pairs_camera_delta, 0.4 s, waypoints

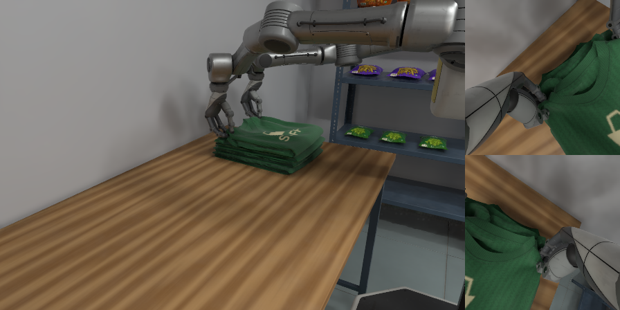R 105 -156 1438, 45 89 -1, -66 34 67, 1, tips 18 47 130, 24 63 134, 7 64 134, -11 64 131. L -11 -83 1262, 47 88 -1, 67 -37 -65, 6, tips 17 -42 132, 24 -63 134, 7 -67 134, -11 -63 131. Base. Camera 475, 0 -93 -36

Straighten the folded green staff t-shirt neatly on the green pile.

R: position x=-4 y=+1 z=+3 rotation rx=+0.2 ry=-0.1 rz=+0.3 grip=-1 thumb thumb_x=+0 thumb_y=+8 thumb_z=-3 index index_x=-1 index_y=-7 index_z=-2 middle middle_x=+0 middle_y=-4 middle_z=-1 ring ring_x=+0 ring_y=-3 ring_z=+0 | L: position x=-2 y=-1 z=+2 rotation rx=+0.7 ry=-0.2 rz=+0.7 grip=-6 thumb thumb_x=+0 thumb_y=-11 thumb_z=-4 index index_x=-1 index_y=+8 index_z=-3 middle middle_x=+0 middle_y=+4 middle_z=-1 ring ring_x=+0 ring_y=+2 ring_z=+0 | base forward=-1 left=+0 turn_left=+0.0
